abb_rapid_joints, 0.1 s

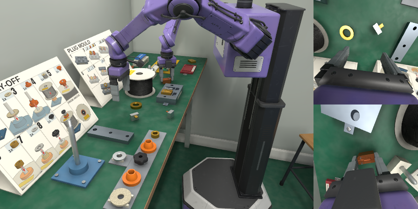R joints 113 49 45 129 -75 -71 -13, 367 -180 28, 0 0 -100, 96 30 0, 50. L joints 126 21 33 90 -31 -66 42, 549 175 106, 0 -1 -100, 24 97 -1, 94. Torso joints 729. Base. Camera 340 1093 553, 6 -88 -48, -100 -6 -1
T_ROB_R: MoveAbsJ [113.2,49.5,45.3,129.3,-75.4,-70.5,-12.5], vmax, fine, tool0;
T_ROB_R: g_MoveTo 49.8;
T_ROB_L: MoveAbsJ [125.6,21.4,33.5,89.6,-30.5,-65.7,41.6], vmax, fine, tool0;
T_ROB_L: g_MoveTo 94.0;
Set_torso [729.0];
Set_base [0.0,0.0,0.0];

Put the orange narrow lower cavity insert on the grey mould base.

T_ROB_R: MoveAbsJ [116.8,50.5,45.8,130.8,-71.3,-72.8,-12.9], vmax, fine, tool0;
T_ROB_R: g_MoveTo 39.7;
T_ROB_L: MoveAbsJ [125.7,21.5,33.4,89.8,-30.6,-65.7,41.7], vmax, fine, tool0;
Set_base [0.1,0.0,0.0];
